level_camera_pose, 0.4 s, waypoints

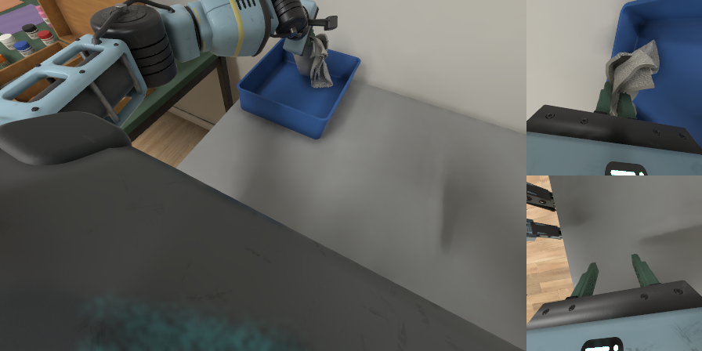R 432 342 -6, -37 91 20, 47 -1 88, 60. L 140 329 663, 43 59 68, -30 81 -51, 12. Base. Head 29 60. Camera 504, 0 87 50, 100 0 0
R608585248463591520547499588060 L535582416543559568470581449012 B500500500 E500500

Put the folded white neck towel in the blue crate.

L527595401536575555462566435006 E499500
